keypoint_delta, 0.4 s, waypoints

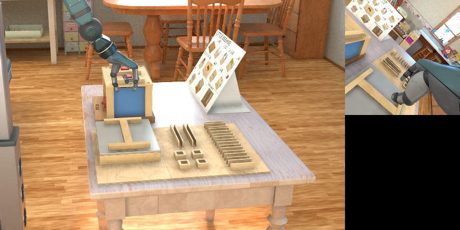R -147 581 1704, -1 100 -1, 98 1 20, 24, tips 15 20 124, 15 74 125, 6 43 74. Base. Camera 804, 1 37 93, 100 -2 0

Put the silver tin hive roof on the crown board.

R499656495500500503501499502t500500500i500500500m500500500 B500500500
